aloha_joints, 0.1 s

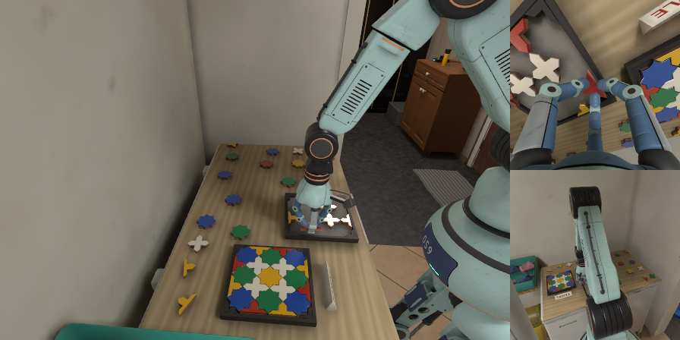R joints 5 30 120 1 25 -34, 418 -35 60, 1 0 -100, 88 47 1, 15, tips 0 -18 147, 11 6 146, -13 7 147. Torso joints 320. Base. Camera 513 549 591, 8 -85 -52, -100 -8 -1
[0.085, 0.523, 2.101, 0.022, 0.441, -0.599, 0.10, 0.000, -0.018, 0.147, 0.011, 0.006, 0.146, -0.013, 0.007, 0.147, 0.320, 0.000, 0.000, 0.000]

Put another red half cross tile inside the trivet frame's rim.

[0.082, 0.525, 2.100, 0.007, 0.441, -0.582, 0.00, 0.000, -0.015, 0.145, 0.006, 0.004, 0.144, -0.008, 0.004, 0.144, 0.320, 0.000, 0.000, 0.000]
